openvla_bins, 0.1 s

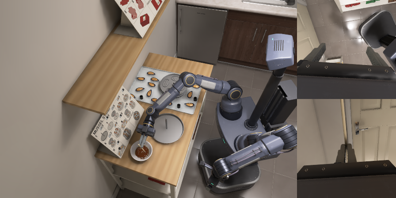R -46 285 1420, -33 88 -34, 93 24 -28, 5. L 354 444 1274, 2 54 84, 57 -70 43, 110. Base. Camera 1503, -10 -58 -81

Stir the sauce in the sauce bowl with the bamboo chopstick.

119 126 131 128 128 128 0 128 128 128 128 128 128 255 128 128 128
